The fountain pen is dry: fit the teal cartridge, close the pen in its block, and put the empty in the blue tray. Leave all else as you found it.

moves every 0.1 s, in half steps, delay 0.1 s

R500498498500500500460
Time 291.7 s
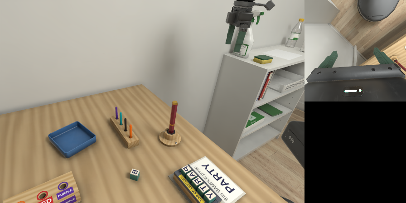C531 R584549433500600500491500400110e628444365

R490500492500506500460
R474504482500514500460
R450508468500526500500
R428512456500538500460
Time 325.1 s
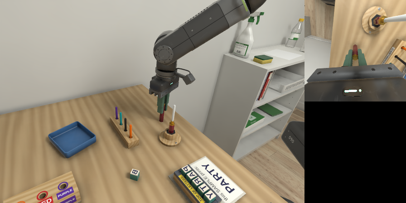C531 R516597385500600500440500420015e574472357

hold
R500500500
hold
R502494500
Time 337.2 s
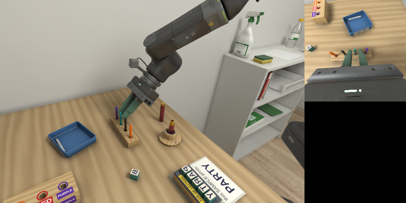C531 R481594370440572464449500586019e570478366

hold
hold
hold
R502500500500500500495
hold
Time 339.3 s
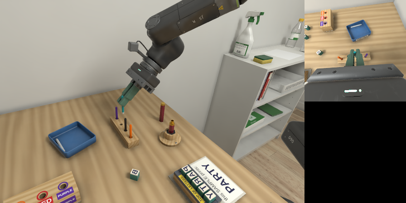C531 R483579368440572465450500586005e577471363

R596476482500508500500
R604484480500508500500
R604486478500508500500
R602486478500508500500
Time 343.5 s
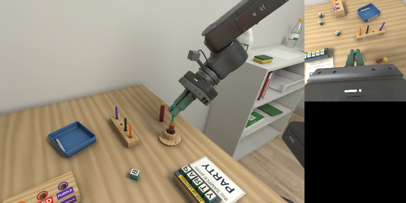C531 R521582360435571472460500592005e597455360

R502494498
hold
hold
R502498500
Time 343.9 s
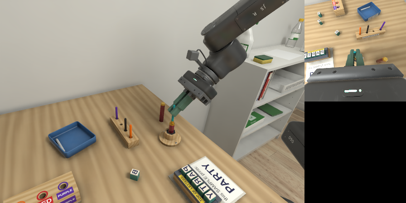C531 R520582360436572472460500592005e597455360

hold
hold
hold
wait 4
R502498500500500500527
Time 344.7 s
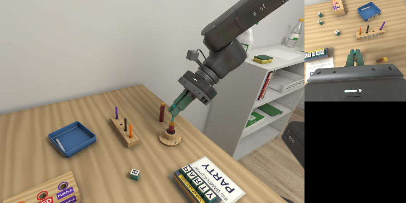C531 R520582360436572472460500592005e597455360

hold
hold
hold
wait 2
R504496500
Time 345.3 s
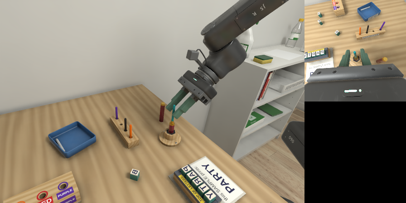C531 R520582361436572472460500592032e597455360

R516482504
R528468510500498500500
R534460518504496498500
R528462524508490496500
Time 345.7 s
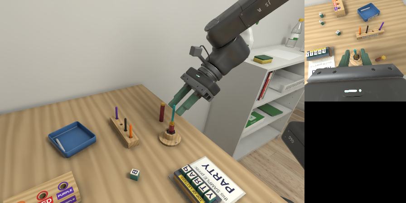C531 R522579361436572472460500592032e601453359

R510476528516480490500
R490492532524472486500
R478502534530464482500
R474504540532460480500
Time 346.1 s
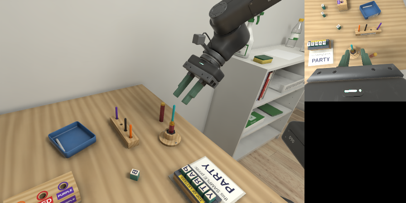C531 R526573367445579472447494585032e605450358

R472504544536458478500
R470504548538454476500
R470508550540450474500
R474516546538448474500
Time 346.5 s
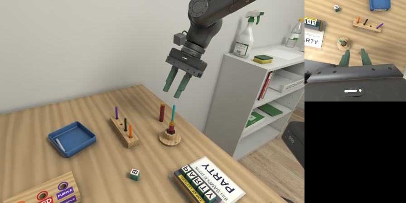C531 R520574376464591478425486565032e597454357

R486526534534448474500
R496534522528450474500
R502534510520460478500
R504528504512472484500
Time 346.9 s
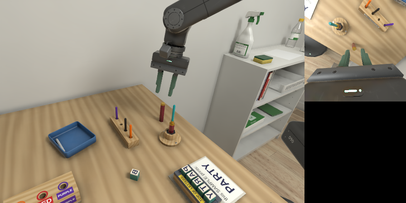C531 R516579385492600495403493524032e585462357

R504514502506486490500
R504504500
hold
hold
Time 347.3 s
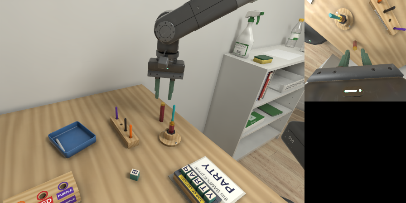C531 R516583385501600500401501511032e581465356

R502516500
R502534500
R502546498
R502548498
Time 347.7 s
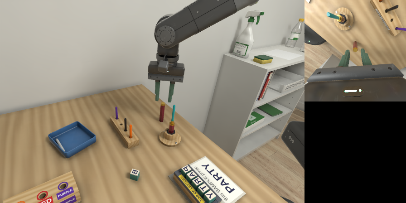C531 R516587385501600500401501511032e579467356

R502544498
R502534500
R502518500
hold
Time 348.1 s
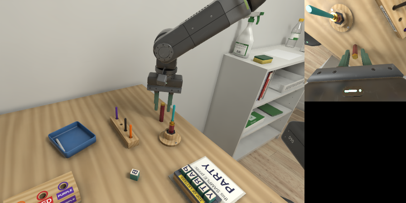C531 R516596385501600500401501511032e575471357

hold
R502498500500500502494
hold
hold
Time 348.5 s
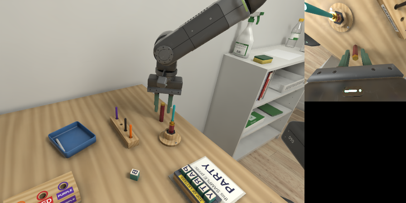C531 R516597385500600500401500511032e574472357

R500498498500500500494
hold
R502498500500500500494
R502498500
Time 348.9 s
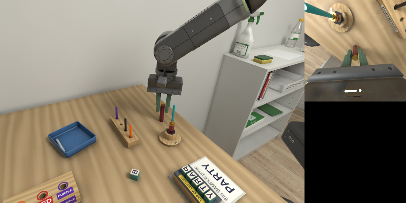C531 R516597385500600500401500511020e574472357

R502498500500500500495
hold
R502500500500500500495
R502496498
R502480498
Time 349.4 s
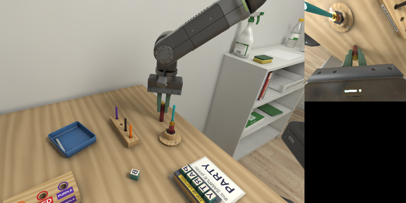C531 R516597385500600500401500511015e574472357

R502462500
R502444498500496500500
R502434496500490500500
R504432492500476500500
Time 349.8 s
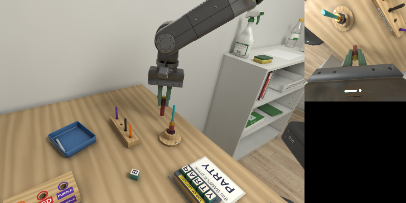C531 R516588385500600500400500509015e578468357

R504438488500462500500
R506444482500446500500
R506450480500436500500
R508454480500432500500
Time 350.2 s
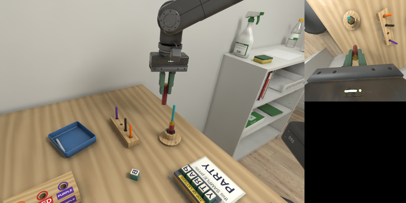C531 R517576382500600500403500477015e585462354

R508456480500432500500
R508454478500432500500
R508454478500432500500
R508456476500430500500
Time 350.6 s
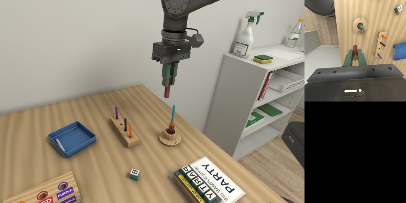C531 R518566378500600500426500433015e591457351

R508460474500430500500
R508472470500432500500
R510482464500434500500
R514492458500432500500
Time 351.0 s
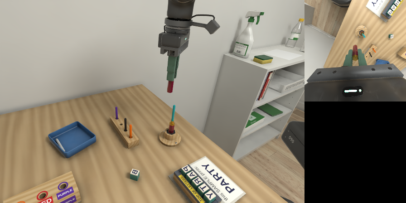C531 R519559372500600500468500405015e596454348

R514496454500434500500
R512500458500440500500
R512506466500452500500
R508514480500470500500
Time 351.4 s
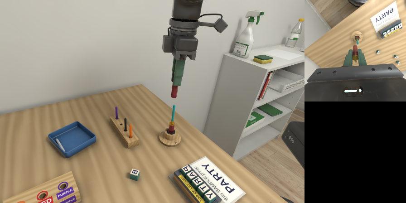C531 R522559363500600500514500401015e599452344

R504520490500486500500
hold
R502504500
hold
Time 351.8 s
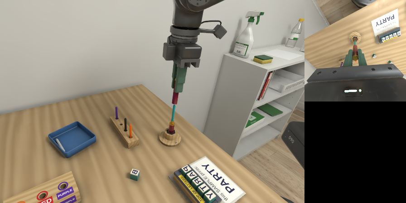C531 R522562361500600500524500403015e598453343

hold
R502508500
R502520500
R502534500
R504542500
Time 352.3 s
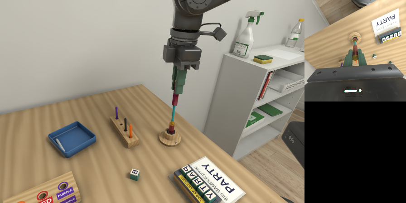C531 R522564361500600500523500403015e597453343

R504550500
R502552500
R502542500
R502528502500492500500
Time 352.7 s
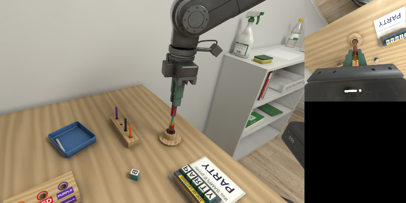C531 R522575361500600500523500403015e591457343

R502514500500454500500
R502506500500414500500
R502500498500394500500
R502498498500390500500
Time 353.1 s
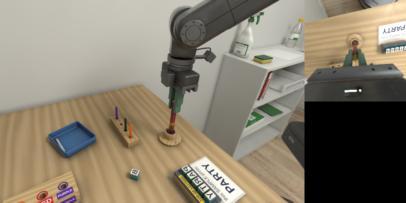C531 R522579361500600500553500415015e589458344

R502498498500388500500
R504498500498388500500
R504498500498388500500
R502498502498388500500
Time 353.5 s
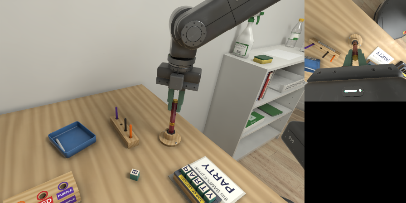C531 R523579361500600500598500481015e589458343

R502498500500390500500
R500498500500390500500
R500498498500388500500
R502498498500396500500
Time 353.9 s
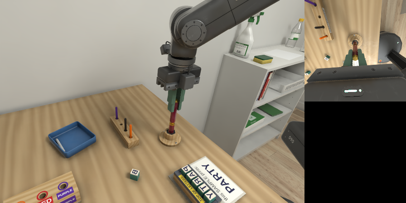C531 R522579361500600500581500558015e589458344

R502500500500434500500
R502502500
R502506500
R502506500500500500500
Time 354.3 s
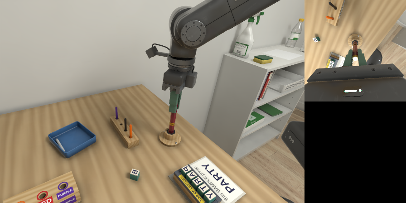C531 R522579361500600500543500590015e589458344

hold
hold
R504504500500544500500
R504504500500588500500
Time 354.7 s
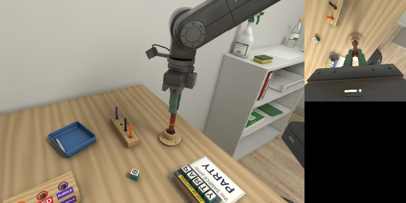C531 R522579361500600500543500590015e588458344

R504504500500608500500
R502504500500610500500
R502504498500610500500
R502504498500610500500
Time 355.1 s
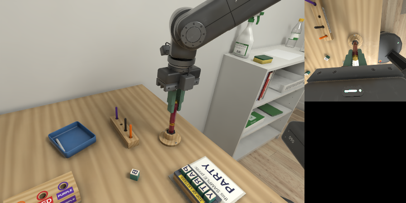C531 R522580361500600500591500541015e589458344

R502504498500610500500
R502504500500610500500
R502504500500610500500
R502504500500610500500
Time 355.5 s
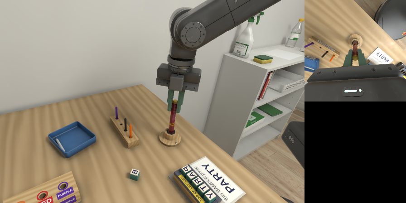C531 R522580361500600500596500473015e588458344

R502504498500610500500
R502504498500610500500
R502504500500610500500
R502504500500610500500
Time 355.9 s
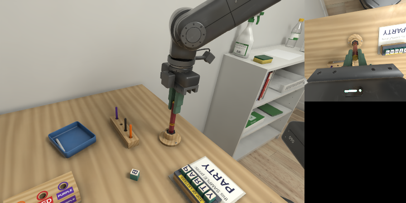C531 R522580361500600500540500408015e588458344

R502504500500608500500
R502504500500608500500
R502504500500610500500
R502504500500610500500
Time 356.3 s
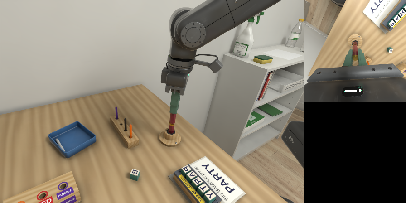C531 R522580361500600500463500407015e588458344

R502504500500610500500
R502504500500610500500
R502504500500610500500
R502504500500610500500
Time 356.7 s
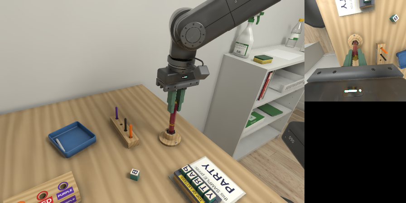C531 R522580361500600500408500461015e588458344

R502504500500610500500
R502504500500610500500
R502504500500610500500
R502504500500610500500
